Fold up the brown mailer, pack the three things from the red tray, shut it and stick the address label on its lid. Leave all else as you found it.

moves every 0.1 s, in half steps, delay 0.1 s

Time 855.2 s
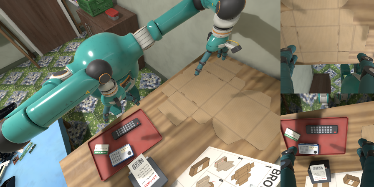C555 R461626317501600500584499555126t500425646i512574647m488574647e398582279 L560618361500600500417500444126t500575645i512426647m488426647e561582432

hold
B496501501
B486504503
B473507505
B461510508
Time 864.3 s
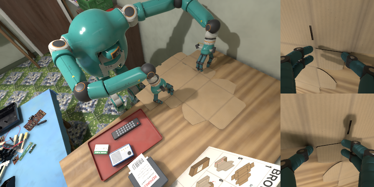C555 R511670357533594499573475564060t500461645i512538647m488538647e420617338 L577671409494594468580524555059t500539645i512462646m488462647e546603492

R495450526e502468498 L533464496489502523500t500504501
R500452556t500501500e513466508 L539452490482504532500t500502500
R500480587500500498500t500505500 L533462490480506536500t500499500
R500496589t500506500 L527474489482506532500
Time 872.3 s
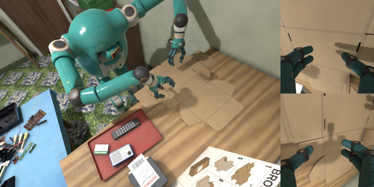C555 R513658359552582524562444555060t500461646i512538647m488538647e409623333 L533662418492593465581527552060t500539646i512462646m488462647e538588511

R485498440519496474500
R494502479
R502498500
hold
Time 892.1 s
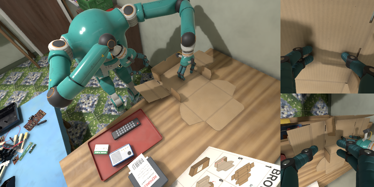C555 R482631381548586516566452558039t500471645i512528647m488528646e400608327 L549673398507599488580502560061t500539645i512461646m488462647e548605479

R608506510482510520500t500484500i500516500m500516500 L500428522502506498500t500512500i500493502m500490500
R627504518477512524500t500476500i500524500m500523500 L504408539500516498500t500510500i500491500
R623506518477512522500t500476500i500524500m500524500 L504416557502526500500t500504500
R609512514478512518500 L503424561504530502500i500497498
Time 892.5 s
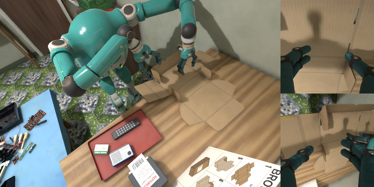C555 R504632383536593502576469557074t500453646i512545647m488545647e427599343 L549658405507599488585501553078t500549645i512455648m488453647e547597488

R600520509480512516500 L505436559504528504500
R584542503482512514500 L503446565504524504500
R563580499483512510500 L493456578504518502500i500499500
R545606493483512506500 L478478586506506501500
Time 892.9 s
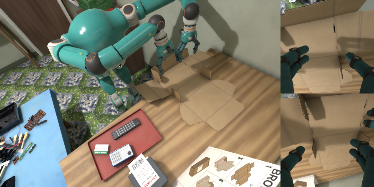C555 R524640384523596487584487553099t500442646i512557647m488557646e444598364 L549644419502599490594502535079t500549646i512453646m488452647e542589502

R533612490483512504500 L464508587506490501500
R525606493488510503500e521546545 L454528587506480501500
R514594498e513540528 L452532587506478501500
R506574499496502500500 L462524566506482501500
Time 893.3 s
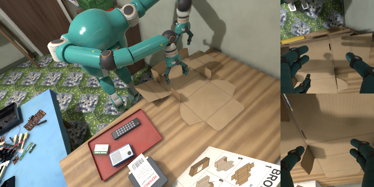C555 R530660382518596477588495547099t500441646i512557647m488557646e449606372 L543646436503600493592500540080t500549646i512452647m488452647e534583514

R500552498 L482512532
R500532500
hold
R500512500i500501500
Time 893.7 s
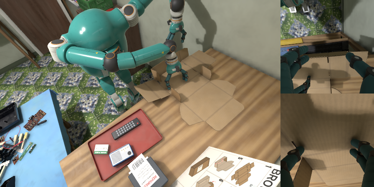C555 R531671382518595475588496547099t500441645i512557647m488557646e449611374 L538648445503600496588499547080t500549646i512452647m488452647e528579521

hold
hold
L502540502
L506576505500502500500
Ri500501500 L511574495
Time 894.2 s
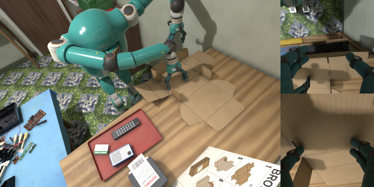C555 R531671382518595475588496547100t500441645i512557646m488557646e449611375 L538655446503600496588499547080t500549646i512452647m488452647e529580520

Ri500502500 L519552478
Rt500501501 L526524463
L529504457500504500500
L526496465500524498500
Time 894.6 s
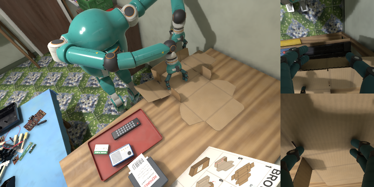C555 R531671382518595475588496546100t500440645i512557646m488557646e449611375 L541664442503600496589500546080t500549646i512452647m488452647e534584515

L519496474500542498500t500499500
L511498477500550498500
L507500477500550498500
L506500487500532498500
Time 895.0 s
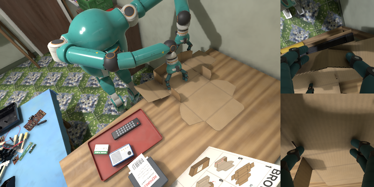C555 R531671382518595474588496546100t500441646i512558646m488557646e450611375 L545663435502600496598499522080t500549646i512452647m488452647e538588510

L503500494
Rt500501500i500503500
hold
hold
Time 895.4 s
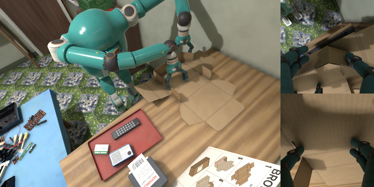C555 R531671382518595474588496546100t500441645i512558646m488557646e450611375 L546663433503600495600498508079t500548646i512452647m488452647e539589509

hold
L499500490502520498500t500492500i500508500m500508500
L498500482502540498500t500489500i500512500m500512500
L496500479500546498500i500512500m500512500e508504483
L494500481500546498500t500490500i500512500m500512500e506498483
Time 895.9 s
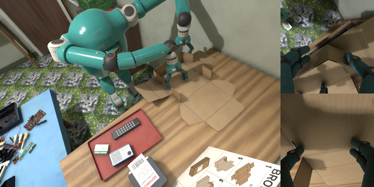C555 R531671382518595474588496546100t500441645i512558646m488557646e449611375 L545663431503600496599497489065t500542646i512460647m488460647e540590506

L492500483500542498500i500512500m500499500e506502485
L492500485502534498500t500503500i500512500
L491500489502528498500i500512500
L493500491500526500500i500512500
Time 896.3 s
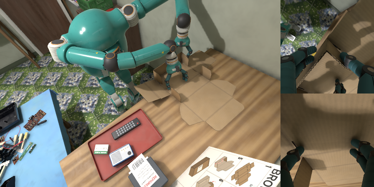C555 R531671382518595474588496546100t500441645i512558646m488557646e449612375 L543663428503600496593496463052t500536646i512471647m488463647e541591504

Ri500503501 L493502493500524500500t500498500i500502500m500501500
L493502493500522498500t500485498i500504498m500509499
L492502495500522498500t500475494i500510495m500517497
L494502495500522500500t500472492i500517493m500521496
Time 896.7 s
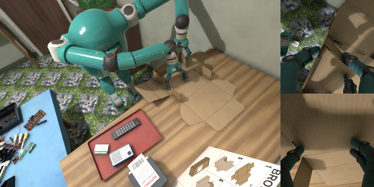C555 R531671382518595475588495547100t500441645i512558647m488557646e449611374 L541663427503600496583495444046t500534645i512477647m488465646e542591503

Rt500502501 L496500498500520500500t500482494i500518493m500515497
Ri500504499 L496500498500520500500t500488497i500522493m500515497
L496500498500520500500t500496501i500517496m500509499
L494500497500520498500t500496501m500507499
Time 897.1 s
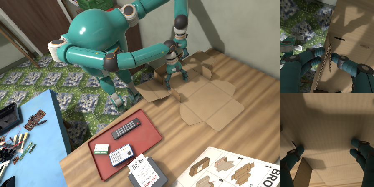C555 R531671382518595475588496546100t500441646i512559647m488557646e449611374 L540663427503600495574495433011t500514639i512490642m488482643e542591502

L492500495500520498500t500494499i500511496m500505499
Ri500500499 L492500495502520500500t500491497i500511495m500504499
Ri500499500 L492500495502520500500t500486495i500517494m500508498
L490502497500516500500i500518493
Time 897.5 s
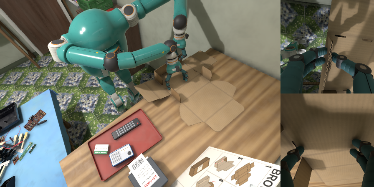C555 R531671382517595474588496547101t500440646i512560646m488557646e450611375 L539663427503600496562495422004t500513642i512493644m488490642e542592502

L488502497500510500500t500486495i500520492m500507498
Rt500503500i500499501 L486502496i500521491
L484504496t500487495i500517493m500505499
L486504496t500490496i500514494m500502499
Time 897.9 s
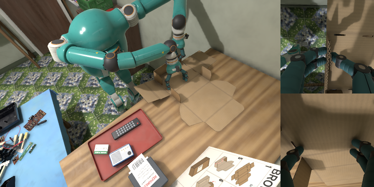C555 R531671382518595474588496547102t500439646i512559646m488557646e449611374 L538662427504600496558495418003t500513643i512493645m488492642e542592502

L488504497t500492497i500512495m500500501
Rt500505500 L490506497t500495499i500510497m500498501
Rt500505501 Lt500497500i500509497m500497501
Lt500499500i500508497
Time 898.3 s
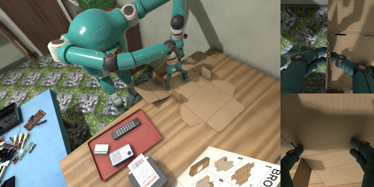C555 R531671382518595475588496547101t500439645i512557647m488557646e449612374 L536662427504600496558495418004t500514643i512493646m488491643e542591502

Rt500505501 Lt500500501i500507497m500495502
Ri500502500 Lt500501500i500506498m500495502
Rt500505501 Li500507497
Lt500491496i500513494m500504498
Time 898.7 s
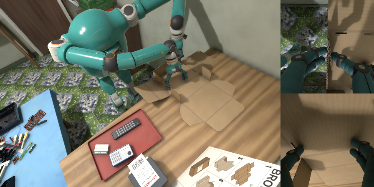C555 R531671382518595475588496547100t500440645i512557647m488557646e449612374 L536663427503600496557495418009t500516645i512493646m488487645e542592502

Rt500505501 L500502498t500482492i500518491m500512495
Ri500502500 Lt500479490i500519490m500514494
R502510500 Li500522489m500511496
R502498500 Lt500480490i500523488
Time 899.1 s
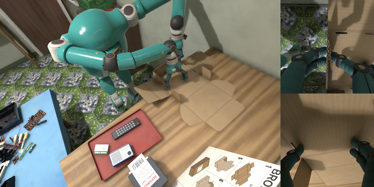C555 R531671382518595475588496547100t500440645i512558647m488557646e449612374 L535663427503600496557495418004t500514644i512494646m488493642e542592502

R500488498t500506501 L498502498t500480491
R491486493t500503501 L487500492
R477492485t500498500i500499500 L475500487
R474500483500498500500t500496499 L466502480500498500500
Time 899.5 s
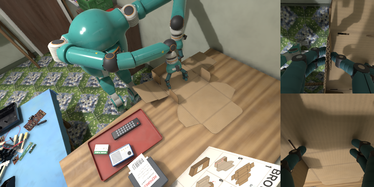C555 R530669381518595475588496547096t500445646i512559647m488557646e449610372 L534663426503600496557495418003t500514644i512494646m488493643e543592501

R474502483t500496499 L459502473
R474502485 L455500471
R474502483502498500500 L451500470500498500500t500481491m500509496
R474500483 L453502473e511510453
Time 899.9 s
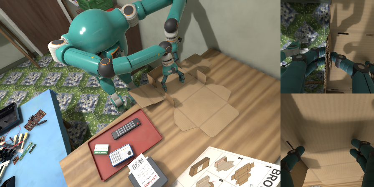C555 R524669378518595475588496548099t500442645i512558647m488557646e445611364 L526663421503600496558495419003t500514644i512494646m488493643e545595494

R474500483 L457502475
R476502483500498502500 L462500478500500502500
R475506485 L472500481500498502500
R485514490 L485500490
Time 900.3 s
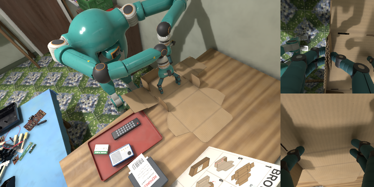C555 R518670374519595475587496549100t500441645i512558647m488557646e439611356 L515663415503600495560495420003t500514644i512494646m488493643e547598483

R494524497500500500500 L494502497m500510495
R500520500
hold
hold
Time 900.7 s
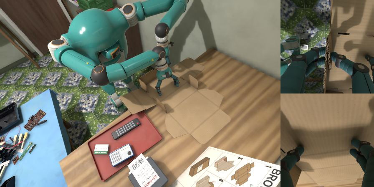C555 R516671373519595475587496549100t500440645i512558646m488557646e438612355 L514663414503600495560494420003t500514644i512494646m488493643e547598482

L500482498t500486494i500518491m500508496
L502458500t500495499i500506498m500503499
Rt500501501 L510434503500490504500t500501500i500499500m500499500
L519422508497478508500t500502500i500498500m500498500
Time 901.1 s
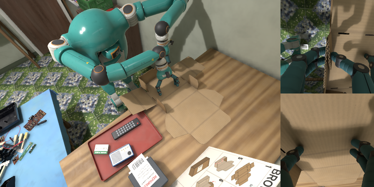C555 R517670373519595475587496549101t500440645i512558646m488557646e439612356 L514657414502600495561495421005t500515645i512494647m488492643e547595484

L532442516494464513500t500503499i500497499m500497500
L542474523492452519500t500510501i500485500m500489502
Rt500502501i500499501 L543494525492448521500t500518501i500480500m500479503
L545498525490446521500t500522501i500473501m500474503
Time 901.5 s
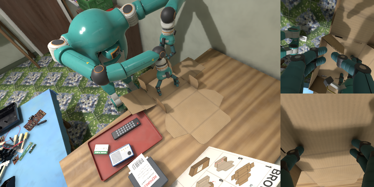C555 R516671373518595475587496549101t500440645i512559646m488557646e439612356 L520647417495599491579499439012t500518645i512490646m488489644e544591494

Ri500499501 L546500523490446521500t500515500i500479500
Ri500498501 L546500523492448521500t500508500
L547504527492448521500m500495500
L553512530494446521500t500501500
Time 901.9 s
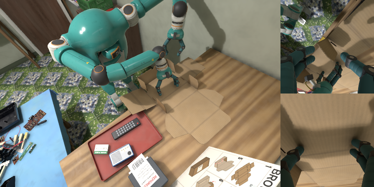C555 R516671373518595475587496549101t500440646i512559647m488557646e439612356 L529647422485597479596510475056t500538645i512464647m488464647e538586509

L564524535498446522500
Rt500503500 L574536538502446520500m500499500
L578544543504446521500
L578550543506448521500
